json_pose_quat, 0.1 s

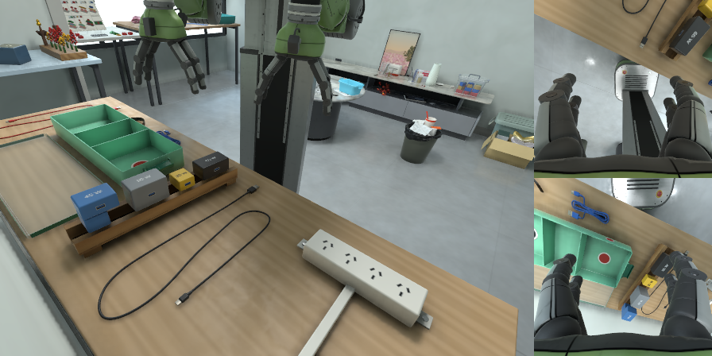R 359 -152 214, 0 0 -100, 0 100 0, 126, tips 18 -74 147, 18 74 147, -18 74 147, -18 -74 147. L 361 147 214, 0 0 -100, 0 -100 0, 126, tips 18 74 147, 18 -74 147, -18 -74 147, -18 74 147. Base. Camera 941 245 416, -80 -20 -57, -28 96 6
{"right": {"position": [0.359, -0.152, 0.214], "rotation": [0.002, 0.000, -1.000, -0.001], "gripper": 0.126, "thumb": [0.018, -0.074, 0.147], "index": [0.018, 0.074, 0.147], "middle": [-0.018, 0.074, 0.147], "ring": [-0.018, -0.074, 0.147]}, "left": {"position": [0.361, 0.147, 0.214], "rotation": [0.000, 1.000, 0.000, -0.001], "gripper": 0.126, "thumb": [0.018, 0.074, 0.147], "index": [0.018, -0.074, 0.147], "middle": [-0.018, -0.074, 0.147], "ring": [-0.018, 0.074, 0.147]}, "base": [0.000, 0.000, 0.000]}

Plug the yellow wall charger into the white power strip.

{"right": {"position": [0.359, -0.152, 0.215], "rotation": [0.001, 0.000, -1.000, 0.000]}, "left": {"position": [0.360, 0.147, 0.215]}, "base": [0.041, -0.015, 0.002]}
